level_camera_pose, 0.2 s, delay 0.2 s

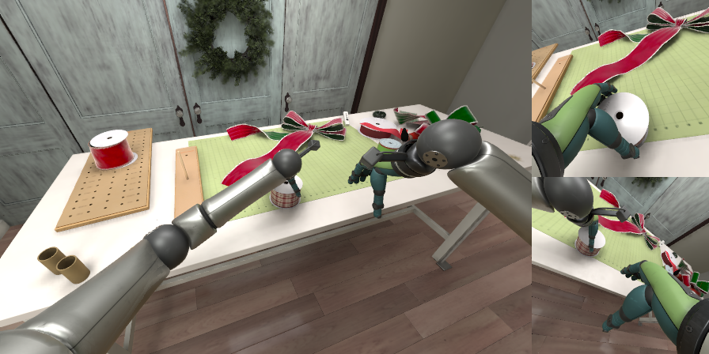R 238 352 381, 0 100 0, -14 0 99, 96, tips 15 -12 123, 21 106 124, 4 106 125, -13 107 122, -28 104 102. L 73 477 571, 32 93 18, 52 -1 -86, 96, tips 16 17 121, 21 -117 118, 4 -111 123, -13 -107 121, -28 -103 103. Camera 544, 0 62 79, 100 0 0
R559588345500600500486500599096t500500500i500500500m500500500r500500500l500500500 L518619393532593518552499414096t500500500i500500500m500500500r500500500l500500500

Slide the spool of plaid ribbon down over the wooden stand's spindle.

L518619393532593519552499414094t499492502i500506503m500507502r500499500l499498499
